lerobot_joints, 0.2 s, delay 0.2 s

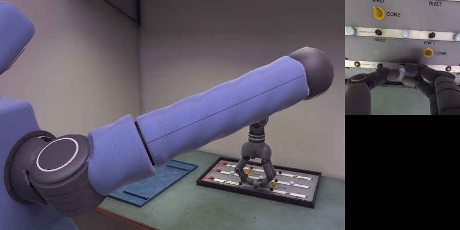R joints 119 48 -132 94 -70 18 -136, 799 -449 28, 0 1 -100, -3 -100 -1, 7, tips 0 -17 159, 15 14 161, -15 10 159. Torso joints 539. Base. Camera -411 -719 635, 86 44 -26, 44 -90 -3
{"j1.pos": 119.4, "j2.pos": 48.0, "j3.pos": -131.8, "j4.pos": 94.3, "j5.pos": -69.5, "j6.pos": 17.7, "j7.pos": -135.7, "grip.pos": 5, "thumb_x.pos": 0.0, "thumb_y.pos": -17.4, "thumb_z.pos": 159.1, "index_x.pos": 15.2, "index_y.pos": 14.0, "index_z.pos": 160.8, "middle_x.pos": -15.2, "middle_y.pos": 9.9, "middle_z.pos": 159.3, "t1.pos": 539.1, "forward.pos": 0.0, "left.pos": 0.0, "turn_left.pos": 0.0}

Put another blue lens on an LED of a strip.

{"j1.pos": 119.2, "j2.pos": 48.0, "j3.pos": -131.8, "j4.pos": 94.4, "j5.pos": -69.4, "j6.pos": 17.4, "j7.pos": -135.4, "grip.pos": 2, "thumb_x.pos": 0.0, "thumb_y.pos": -15.6, "thumb_z.pos": 158.1, "index_x.pos": 15.2, "index_y.pos": 10.0, "index_z.pos": 158.8, "middle_x.pos": -15.2, "middle_y.pos": 10.5, "middle_z.pos": 159.3, "t1.pos": 539.1, "forward.pos": 0.0, "left.pos": 0.0, "turn_left.pos": 0.0}
